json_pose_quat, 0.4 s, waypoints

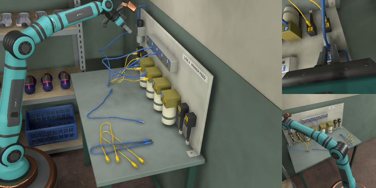R 866 304 307, 68 -4 -73, 6 100 0, 11. Camera 278 -1407 983, 31 79 -53, 93 -35 2
{"arm": {"position": [0.866, 0.304, 0.307], "rotation": [0.368, 0.027, 0.929, -0.009], "gripper": 0.011}}

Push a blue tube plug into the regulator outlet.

{"arm": {"position": [0.870, 0.302, 0.306], "rotation": [0.369, 0.028, 0.929, -0.009], "gripper": 0.000}}
